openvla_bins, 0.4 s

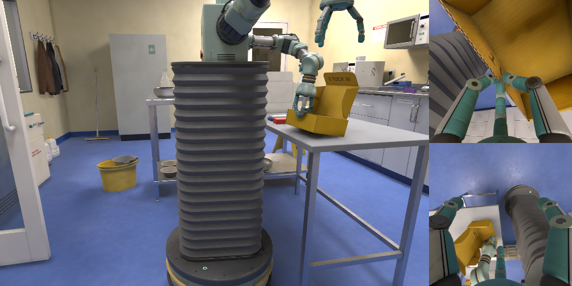R 374 -325 816, 1 97 25, -90 -10 42, 138, tips 0 -77 146, 66 39 147, -67 39 147. L 406 -131 1218, -16 97 20, 95 9 29, 0, tips 0 11 145, 5 -3 146, -6 -3 146. Base. Camera 1071, -1 -97 -25

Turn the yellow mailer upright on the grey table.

128 128 128 128 128 128 248 128 128 128 128 128 128 128 128 128 125 139 139 133 143 109 0 128 128 128 128 128 128 128 128 128 128 128 128
